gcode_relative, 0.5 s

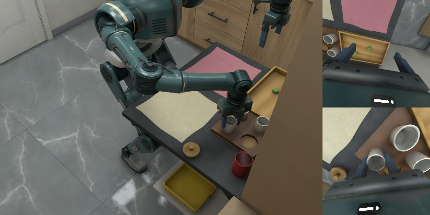R 538 -114 50, -1 0 -100, 51 86 -1, 47. L 464 213 223, 0 0 -100, 0 100 0, 110. Base. Camera 889 -865 1001, -46 49 -74, 73 68 0

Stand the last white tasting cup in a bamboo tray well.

T1 G91 G1 X0.2 Y0.1 Z-0.9 A0.0 B0.0 C0.0 S76.0
